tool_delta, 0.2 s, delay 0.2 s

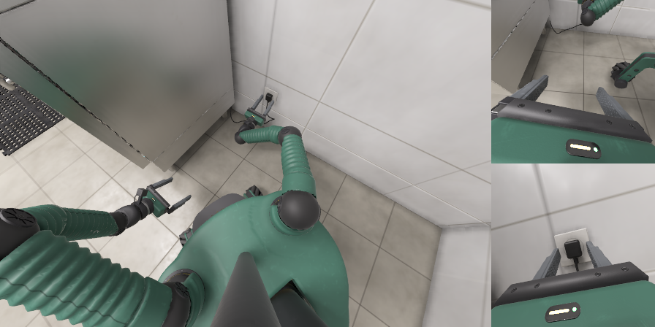R 120 688 707, 56 -26 79, 82 1 -57, 60. L -300 718 202, 44 65 62, 75 10 -65, 110. Base. Camera 985, 0 91 42, 100 0 0

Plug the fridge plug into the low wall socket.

R531498443500500500500 L500500500500500500500
